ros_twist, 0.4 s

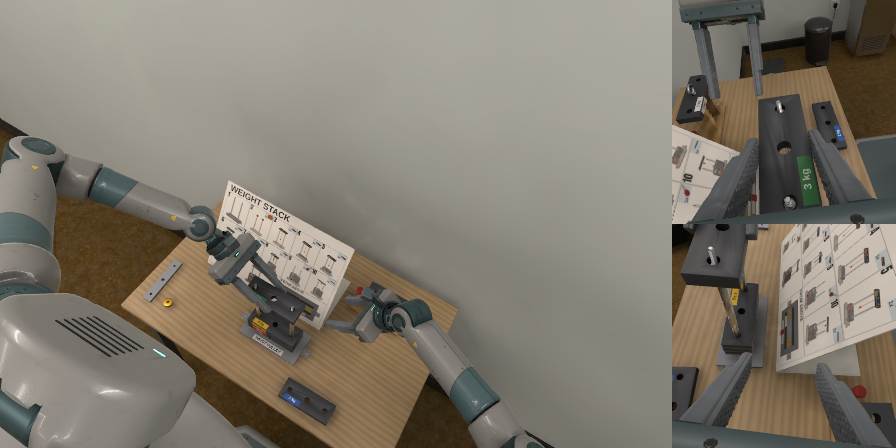R 544 -45 946, 5 61 -79, 100 -9 0, 72. L 463 111 998, 0 -77 -64, -100 -1 0, 56. Base. Camera 81 -188 2047, 52 22 -83, 51 -85 9

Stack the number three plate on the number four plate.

right_twist: {linear: {x: 0.000, y: 0.000, z: 0.000}, angular: {x: 0.00, y: 0.00, z: 0.00}}
right_gripper: {position: 0.072}
left_twist: {linear: {x: 0.001, y: 0.001, z: -0.219}, angular: {x: 0.00, y: 0.00, z: 0.00}}
left_gripper: {position: 0.045}
cmd_vel: {linear: {x: 0.000, y: 0.000}, angular: {z: 0.000}}
